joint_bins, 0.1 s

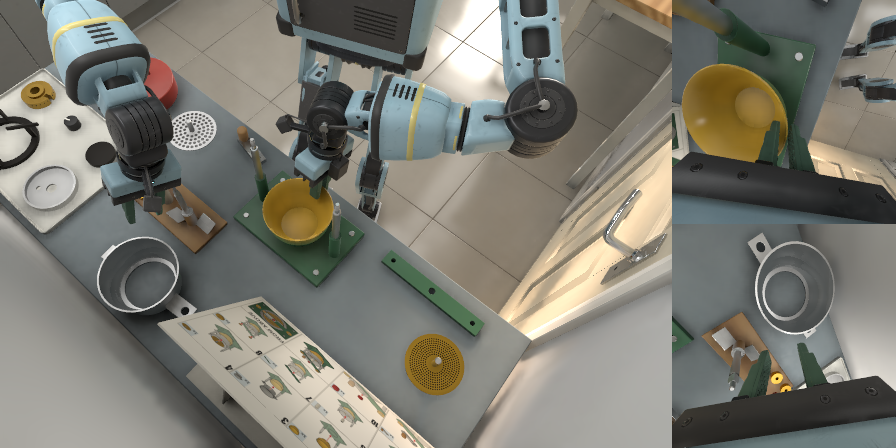R joints 104 28 -111 82 -104 72 6, 577 -205 134, 25 -19 -95, 76 -57 31, 37. L joints 85 26 -97 110 61 -78 -23, 397 58 73, 16 -5 -99, -92 36 -17, 13. Torso joints 502. Base. Camera 832 217 884, -42 -11 -90, -32 95 3

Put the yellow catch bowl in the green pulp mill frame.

128 128 128 128 128 128 128 87 128 128 128 128 128 128 128 53 128 128 128 128
